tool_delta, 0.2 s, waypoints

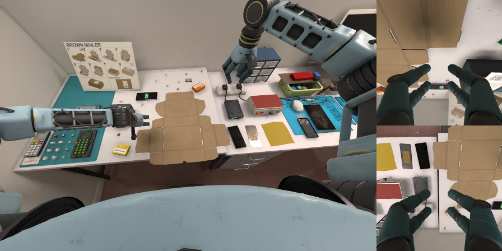R 195 358 436, 0 100 0, -100 0 -8, 30, tips 19 -23 131, 19 23 131, -19 23 131, -19 -23 131. L -260 588 359, -4 88 47, -100 0 -8, 30, tips 19 23 131, 19 -23 131, -19 -23 131, -19 23 131. Base. Camera 1485, 0 87 49, 100 0 0

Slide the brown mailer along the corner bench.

R490492530508492507501t500500500i500500500m500500500r500500500 L500500500t500500500i500500501m500500501
